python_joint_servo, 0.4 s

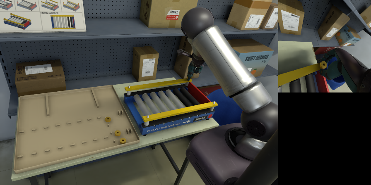R joints -20 58 -52 95 70 20 -21, 608 -194 128, -1 1 -100, 72 -69 -1, 26, tips 15 28 124, 24 69 126, 6 68 126, -10 43 55, -22 42 51. Torso joints 665. Base. Camera -156 539 710, 71 -38 -59, -39 -91 13
arm.servo_j([-0.341, 1.011, -0.903, 1.657, 1.215, 0.350, -0.374])
arm.gripper.move(0.026)
arm.move_thumb(0.015, 0.028, 0.124)
arm.move_index(0.024, 0.069, 0.126)
arm.move_middle(0.006, 0.068, 0.126)
arm.move_ring(-0.010, 0.043, 0.055)
arm.move_little(-0.022, 0.042, 0.051)
torso.move(0.665)
base.move(0.000, 0.000, 0.000)

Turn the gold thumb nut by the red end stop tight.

arm.servo_j([0.118, 0.810, -0.412, 1.659, 1.486, 0.385, -1.485])
arm.gripper.move(0.034)
arm.move_thumb(0.015, 0.023, 0.124)
arm.move_index(0.024, 0.071, 0.126)
arm.move_middle(0.006, 0.072, 0.126)
arm.move_ring(-0.010, 0.040, 0.064)
arm.move_little(-0.021, 0.039, 0.056)
